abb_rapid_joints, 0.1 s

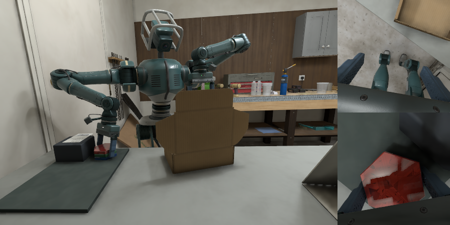R joints 94 78 -121 129 -122 74 -63, 340 -358 33, 14 -21 -97, -84 -54 -1, 90. L joints 127 36 -110 127 -70 75 -97, 343 111 231, 10 0 -99, -1 -100 -1, 105. Torso joints 428. Base. Camera 1067 -289 331, -93 29 -20, 31 95 -4
T_ROB_R: MoveAbsJ [94.1,77.7,-121.2,129.1,-121.6,74.4,-63.4], vmax, fine, tool0;
T_ROB_R: g_MoveTo 90.4;
T_ROB_L: MoveAbsJ [126.7,36.3,-110.3,126.7,-70.3,75.4,-96.9], vmax, fine, tool0;
T_ROB_L: g_MoveTo 104.9;
Set_torso [427.8];
Set_base [0.0,0.0,0.0];

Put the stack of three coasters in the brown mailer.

T_ROB_R: g_MoveTo 76.4;
Set_base [0.0,0.1,0.0];
